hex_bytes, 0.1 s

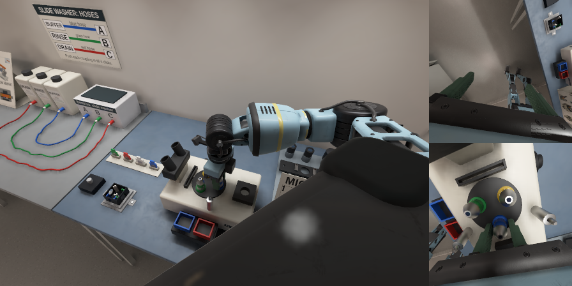R 15 533 374, 1 100 0, 43 0 90, 34. L -445 248 14, 0 100 0, 85 -1 53, 110. Base. Head -32 44. Camera 653, 0 69 72, 100 0 0

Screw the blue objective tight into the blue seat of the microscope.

8008018008187F859FB05800800800800800800000800800800800800
